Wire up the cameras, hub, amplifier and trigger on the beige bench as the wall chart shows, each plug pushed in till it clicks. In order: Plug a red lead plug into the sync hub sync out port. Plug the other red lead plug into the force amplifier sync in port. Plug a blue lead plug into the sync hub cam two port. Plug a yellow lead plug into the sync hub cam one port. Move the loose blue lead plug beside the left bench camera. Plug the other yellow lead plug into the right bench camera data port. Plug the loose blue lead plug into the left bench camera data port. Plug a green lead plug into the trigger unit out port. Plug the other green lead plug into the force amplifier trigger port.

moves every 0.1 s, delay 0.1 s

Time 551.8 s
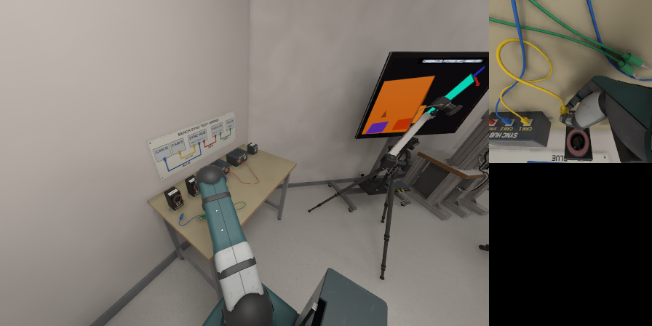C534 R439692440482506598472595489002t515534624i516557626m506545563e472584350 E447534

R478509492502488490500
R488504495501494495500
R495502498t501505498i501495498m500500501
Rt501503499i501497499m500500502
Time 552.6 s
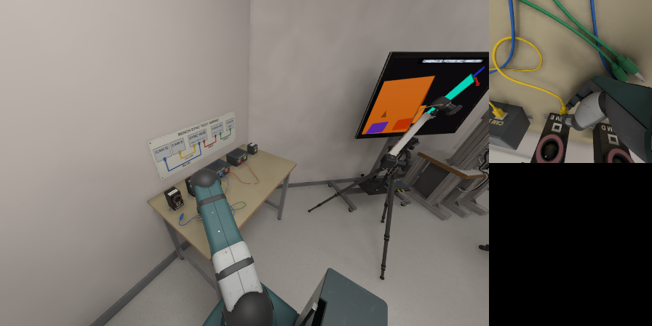C534 R431696437468506595486598489002t515533624i517558626m506544566e467587350 E447534

hold
R498500507500499499500
R495500515
R494501519500499498500
R494501519500499498500
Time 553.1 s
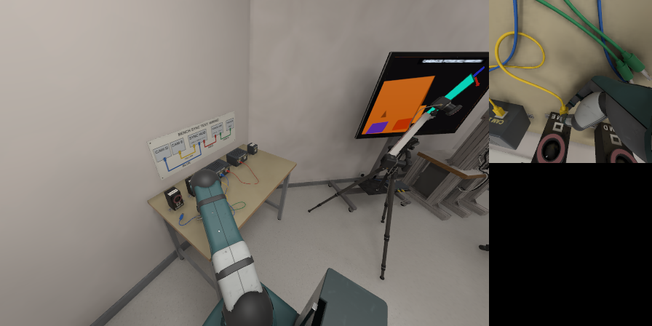C534 R429696440468506594487599489002t515533624i517558626m506544567e467589351 E447534

R494500518500499498500
R493500516
R492500512500499499500
R492500507
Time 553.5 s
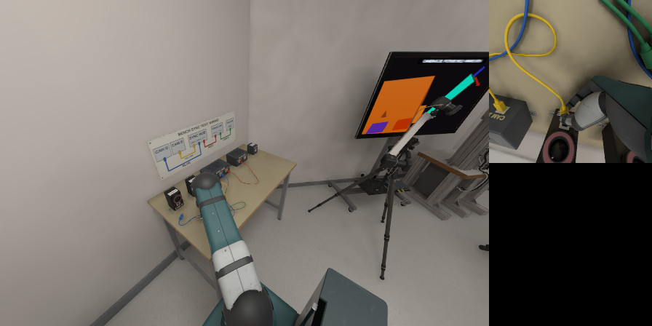C534 R427696447467507594489599489002t515533624i517558626m506544568e467593352 E447534

hold
hold
hold
R497500501501499500500
